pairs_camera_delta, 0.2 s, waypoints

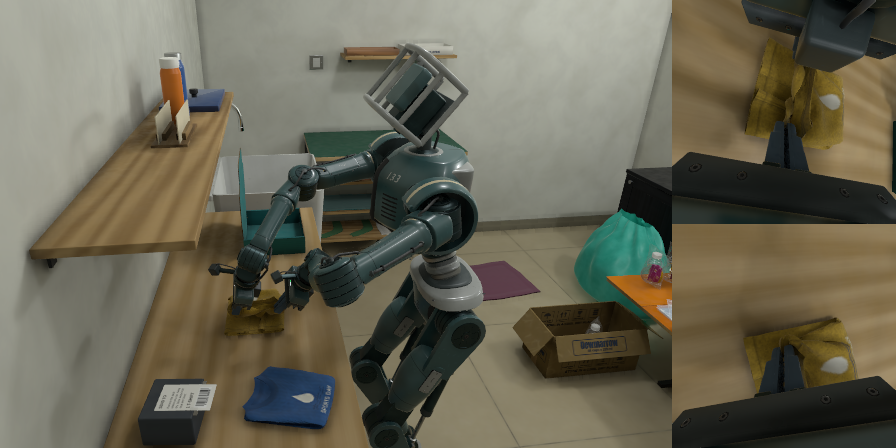R -276 235 1422, -32 70 64, -12 -70 71, 4. L -159 233 1432, -55 64 54, -12 -70 71, 3. Base. Camera 866, 0 -91 -42

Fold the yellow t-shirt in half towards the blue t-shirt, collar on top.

R: position x=+0 y=+8 z=-5 rotation rx=-0.1 ry=-0.8 rz=+0.5 grip=+2 | L: position x=+0 y=+8 z=-5 rotation rx=-0.1 ry=-0.2 rz=+0.3 grip=+3 | base forward=+0 left=+0 turn_left=+0.0
